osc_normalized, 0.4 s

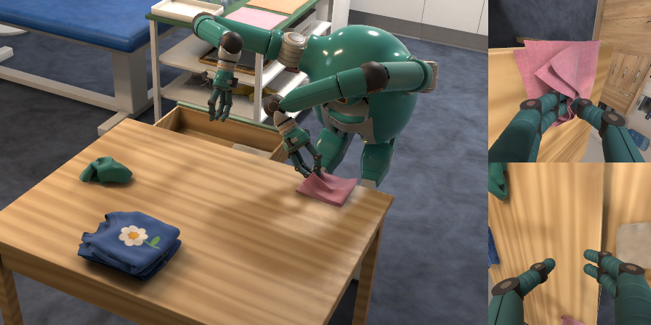R 549 -301 902, 43 1 -90, -90 1 -43, 40, tips 0 -29 145, 12 28 147, -12 28 147. L 588 59 824, 20 69 -69, 0 71 71, 0, tips 0 8 146, 12 -4 148, -12 -5 147. Base. Camera 2227 611 1978, -75 -36 -55, -45 89 2

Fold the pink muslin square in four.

[0.000, 0.000, 0.000, 0.000, 0.000, 0.000, 0.36, 0.000, 0.000, 0.000, 0.000, 0.000, 0.000, 0.000, 0.000, 0.000, 0.001, -0.009, -0.007, 0.008, 0.003, 0.000, 1.00, 0.000, 0.000, 0.000, 0.000, 0.000, 0.000, 0.000, 0.000, 0.000, 0.000, 0.000, 0.000]
